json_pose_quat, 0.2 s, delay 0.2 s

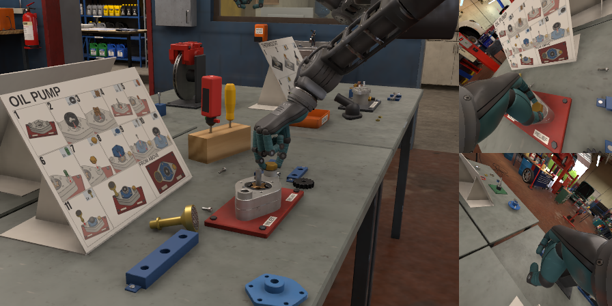R 441 -417 388, 1 0 -100, 100 2 1, 13, tips 17 27 107, 17 67 108, 6 43 74, -10 41 66. L 367 428 83, 0 1 -100, -90 -43 0, 10, tips 15 -30 125, 15 -65 125, 6 -44 66, -10 -40 58. Base. Camera 397 1468 417, 6 -96 -29, -100 -6 1
{"right": {"position": [0.441, -0.417, 0.388], "rotation": [0.003, 0.701, 0.713, 0.001], "gripper": 0.013, "thumb": [0.017, 0.027, 0.107], "index": [0.017, 0.067, 0.108], "middle": [0.006, 0.043, 0.074], "ring": [-0.010, 0.041, 0.066]}, "left": {"position": [0.367, 0.428, 0.083], "rotation": [0.004, -0.846, 0.534, 0.002], "gripper": 0.010, "thumb": [0.015, -0.030, 0.125], "index": [0.015, -0.065, 0.125], "middle": [0.006, -0.044, 0.066], "ring": [-0.010, -0.040, 0.058]}, "base": [0.000, 0.000, 0.000]}

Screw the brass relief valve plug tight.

{"right": {"rotation": [0.004, 0.701, 0.713, 0.000]}, "left": {"position": [0.367, 0.428, 0.082], "rotation": [0.001, -0.553, 0.833, -0.002], "gripper": 0.000, "thumb": [0.016, -0.045, 0.120], "index": [0.017, -0.051, 0.121], "middle": [0.006, -0.045, 0.063], "ring": [-0.010, -0.043, 0.056]}}
